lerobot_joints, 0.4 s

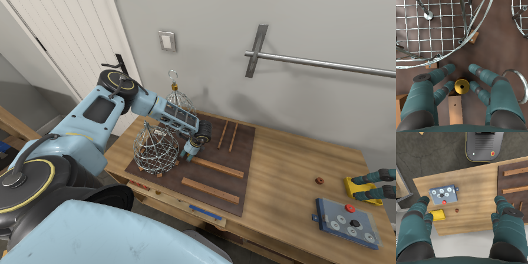R joints 110 71 -90 121 105 -103 -39, 387 -274 349, 0 0 -100, 0 100 0, 112, tips 19 -66 131, 19 66 131, -19 66 131, -19 -66 131. L joints 88 40 -127 98 -107 72 71, 427 277 37, -4 36 -93, 100 10 0, 23, tips 19 19 131, 19 -20 131, -19 -21 131, -19 22 131. Torso joints 768. Base. Head 30 50. Camera 120 38 663, 55 32 -77, 50 -87 0
{"right_j1.pos": 109.6, "right_j2.pos": 71.3, "right_j3.pos": -89.6, "right_j4.pos": 120.8, "right_j5.pos": 105.4, "right_j6.pos": -102.9, "right_j7.pos": -38.8, "right_grip.pos": 100, "right_thumb_x.pos": 18.6, "right_thumb_y.pos": -65.9, "right_thumb_z.pos": 131.1, "right_index_x.pos": 18.6, "right_index_y.pos": 65.7, "right_index_z.pos": 131.2, "right_middle_x.pos": -18.6, "right_middle_y.pos": 65.7, "right_middle_z.pos": 131.2, "right_ring_x.pos": -18.6, "right_ring_y.pos": -65.7, "right_ring_z.pos": 131.2, "left_j1.pos": 87.9, "left_j2.pos": 39.9, "left_j3.pos": -126.8, "left_j4.pos": 98.0, "left_j5.pos": -106.8, "left_j6.pos": 72.4, "left_j7.pos": 70.9, "left_grip.pos": 20, "left_thumb_x.pos": 18.6, "left_thumb_y.pos": 19.3, "left_thumb_z.pos": 130.9, "left_index_x.pos": 18.6, "left_index_y.pos": -19.7, "left_index_z.pos": 131.1, "left_middle_x.pos": -18.6, "left_middle_y.pos": -21.5, "left_middle_z.pos": 131.3, "left_ring_x.pos": -18.6, "left_ring_y.pos": 21.7, "left_ring_z.pos": 131.2, "t1.pos": 767.8, "forward.pos": 0.0, "left.pos": 0.0, "turn_left.pos": 0.0, "pan.pos": 30.0, "tilt.pos": 50.0}

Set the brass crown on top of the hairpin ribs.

{"right_j1.pos": 109.6, "right_j2.pos": 71.3, "right_j3.pos": -89.6, "right_j4.pos": 120.8, "right_j5.pos": 105.4, "right_j6.pos": -102.9, "right_j7.pos": -38.8, "right_grip.pos": 100, "right_thumb_x.pos": 18.6, "right_thumb_y.pos": -65.8, "right_thumb_z.pos": 131.2, "right_index_x.pos": 18.6, "right_index_y.pos": 65.7, "right_index_z.pos": 131.2, "right_middle_x.pos": -18.6, "right_middle_y.pos": 65.7, "right_middle_z.pos": 131.2, "right_ring_x.pos": -18.6, "right_ring_y.pos": -65.7, "right_ring_z.pos": 131.2, "left_j1.pos": 87.9, "left_j2.pos": 39.9, "left_j3.pos": -126.8, "left_j4.pos": 98.0, "left_j5.pos": -106.8, "left_j6.pos": 72.4, "left_j7.pos": 70.9, "left_grip.pos": 0, "left_thumb_x.pos": 18.6, "left_thumb_y.pos": 11.5, "left_thumb_z.pos": 127.8, "left_index_x.pos": 18.6, "left_index_y.pos": -4.4, "left_index_z.pos": 124.9, "left_middle_x.pos": -18.6, "left_middle_y.pos": -5.4, "left_middle_z.pos": 125.2, "left_ring_x.pos": -18.6, "left_ring_y.pos": 5.6, "left_ring_z.pos": 125.0, "t1.pos": 767.8, "forward.pos": -0.2, "left.pos": -0.1, "turn_left.pos": 0.0, "pan.pos": 29.9, "tilt.pos": 50.0}
